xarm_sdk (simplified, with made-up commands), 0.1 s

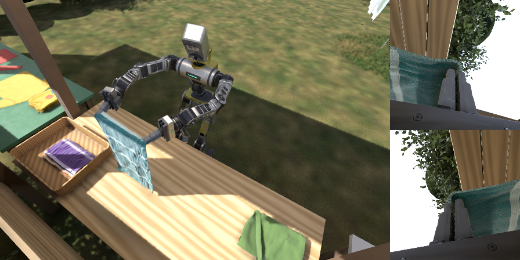R 788 -94 1294, 97 22 -11, -11 0 -99, 3. L 797 184 1299, 92 -37 -10, 11 0 99, 3. Base. Camera 1137 570 1936, -59 -30 -75, -51 86 6
right.set_servo_cartesian([788.4, -94.4, 1293.7, -96.2, 1.3, -77.5])
right.set_gripper_position(23)
left.set_servo_cartesian([796.6, 184.1, 1299.4, 95.8, 2.0, 68.3])
left.set_gripper_position(20)
base.move(0.0, 0.0, 0.0)

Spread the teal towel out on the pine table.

right.set_servo_cartesian([787.5, -94.8, 1282.8, -96.7, 1.7, -77.6])
right.set_gripper_position(30)
left.set_servo_cartesian([795.3, 184.7, 1289.5, 96.1, 2.4, 68.4])
left.set_gripper_position(29)
